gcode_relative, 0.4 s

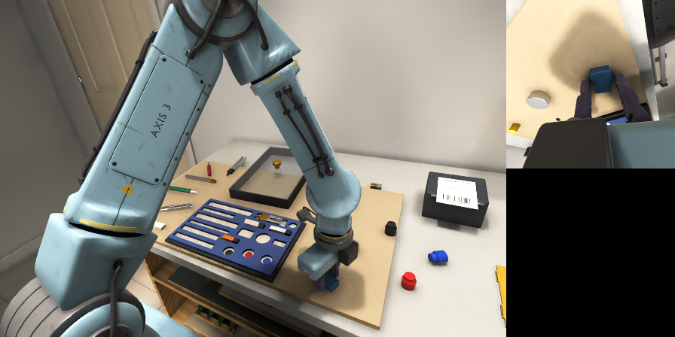R 405 -186 32, -1 0 -100, -94 33 1, 33. Base. Camera 16 -303 499, 72 50 -48, 51 -85 -12

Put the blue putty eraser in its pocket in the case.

G91 G1 X0.2 Y-0.1 Z-1.8 A0.0 B0.0 C0.0 S0.0
